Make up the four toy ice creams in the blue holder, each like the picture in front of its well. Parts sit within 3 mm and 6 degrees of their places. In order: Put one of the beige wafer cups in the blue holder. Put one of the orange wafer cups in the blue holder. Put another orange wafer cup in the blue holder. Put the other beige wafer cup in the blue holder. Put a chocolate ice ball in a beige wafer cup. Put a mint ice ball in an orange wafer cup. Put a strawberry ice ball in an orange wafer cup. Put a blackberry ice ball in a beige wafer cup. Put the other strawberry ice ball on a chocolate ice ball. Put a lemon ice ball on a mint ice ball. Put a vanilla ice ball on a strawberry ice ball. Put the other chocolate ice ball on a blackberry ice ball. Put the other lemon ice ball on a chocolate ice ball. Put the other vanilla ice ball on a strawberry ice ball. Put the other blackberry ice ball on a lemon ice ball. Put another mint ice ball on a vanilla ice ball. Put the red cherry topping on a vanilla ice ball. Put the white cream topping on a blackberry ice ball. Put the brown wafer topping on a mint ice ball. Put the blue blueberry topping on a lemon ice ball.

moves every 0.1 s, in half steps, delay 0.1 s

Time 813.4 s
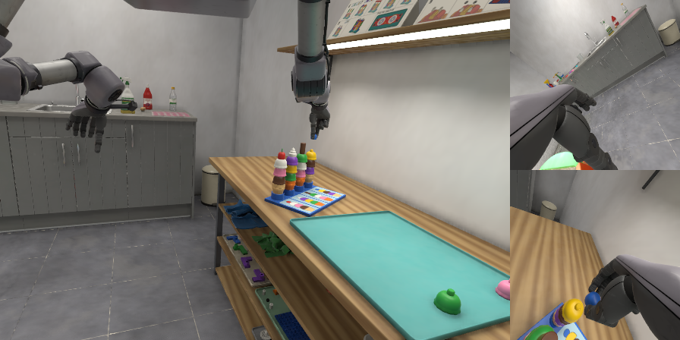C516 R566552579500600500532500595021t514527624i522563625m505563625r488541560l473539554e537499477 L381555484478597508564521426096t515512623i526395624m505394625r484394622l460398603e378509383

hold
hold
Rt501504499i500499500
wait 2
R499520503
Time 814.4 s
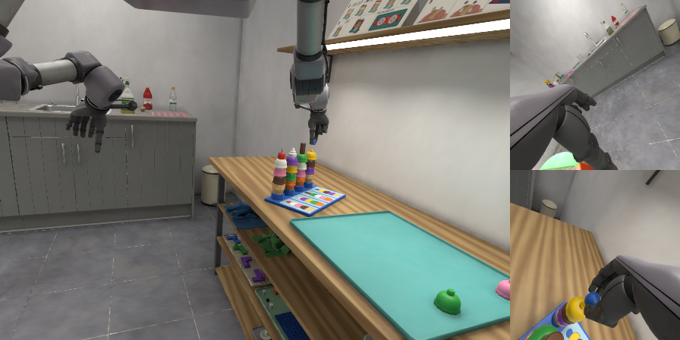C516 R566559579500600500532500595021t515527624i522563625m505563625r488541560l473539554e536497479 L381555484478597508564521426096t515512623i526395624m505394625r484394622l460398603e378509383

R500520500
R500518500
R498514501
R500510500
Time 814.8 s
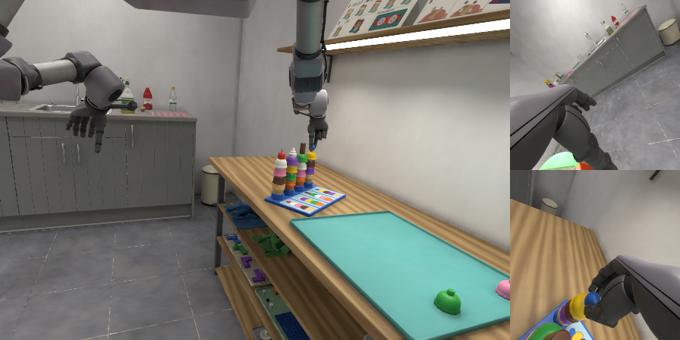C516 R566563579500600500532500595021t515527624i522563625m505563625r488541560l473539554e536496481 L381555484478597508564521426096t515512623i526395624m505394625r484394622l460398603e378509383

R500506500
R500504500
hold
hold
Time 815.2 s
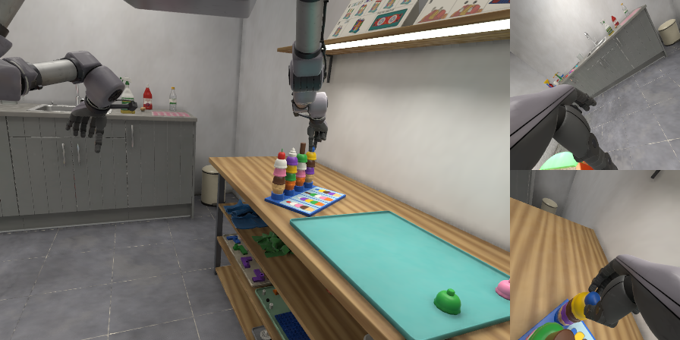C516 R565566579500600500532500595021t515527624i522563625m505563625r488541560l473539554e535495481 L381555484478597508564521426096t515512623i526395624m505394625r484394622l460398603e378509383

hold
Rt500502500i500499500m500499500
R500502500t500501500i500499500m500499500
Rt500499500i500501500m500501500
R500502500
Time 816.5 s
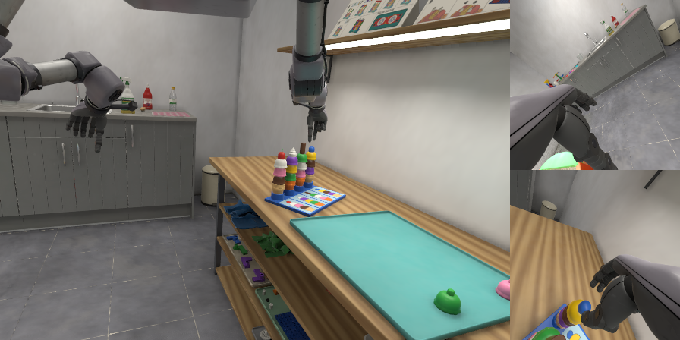C516 R563553579500600500532500595047t515515624i523577626m505577626r489540564l473538558e535499478 L381555484478597508564521426096t515512623i526395624m505394625r484394622l460398603e378509383

R391478516t500495500l500500501
R400490517t500499500
R418496513
R437500509
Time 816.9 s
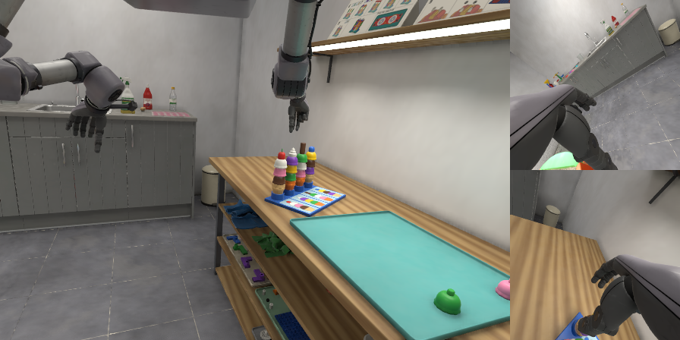C516 R544547582500600500532500595064t515507625i524586626m505586626r489540566l473538559e522499479 L381555484478597508564521426096t515512623i526395624m505394625r484394622l460398603e378509383

R460502505
R476500504
R488500502
R496500501
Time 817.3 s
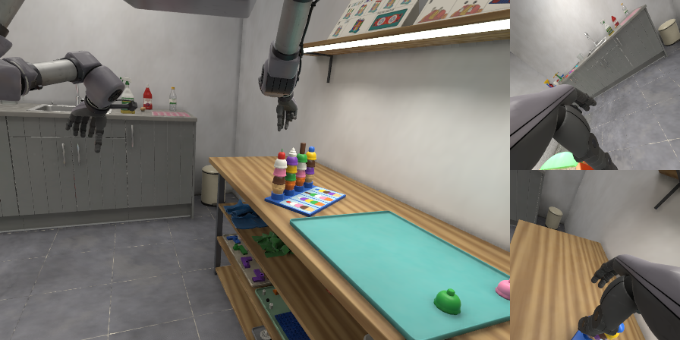C516 R532546584500600500532500595063t515508625i524586626m505586626r489540566l473538560e516498480 L381555484478597508564521426096t515512623i526395624m505394625r484394622l460398603e378509383

R500500500
R500500500
hold
hold
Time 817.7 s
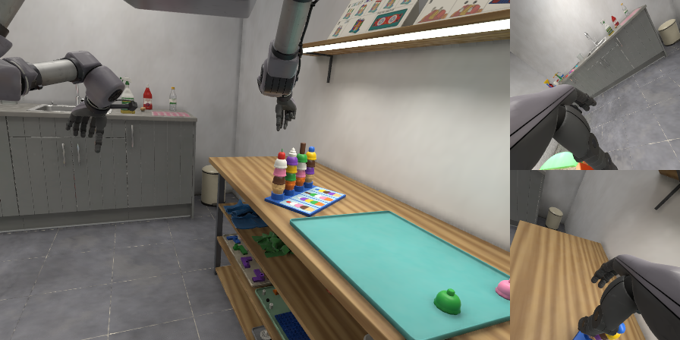C516 R531546584500600500532500595063t515508625i524586626m505586626r489540566l473538560e516498480 L381555484478597508564521426096t515512623i526395624m505394625r484394622l460398603e378509383

hold
hold
hold
hold
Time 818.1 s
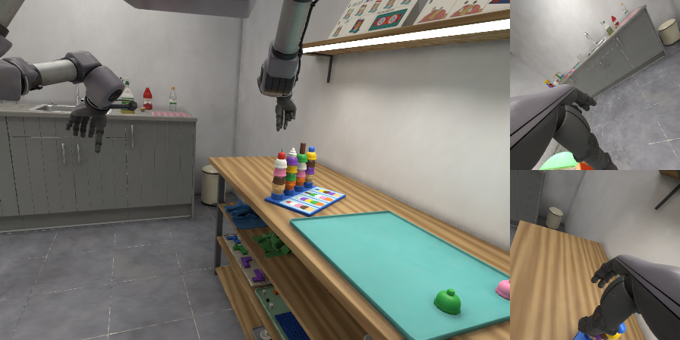C516 R531546584500600500532500595063t515508625i524586626m505586626r489540566l473538560e516498480 L381555484478597508564521426096t515512623i526395624m505394625r484394622l460398603e378509383

done
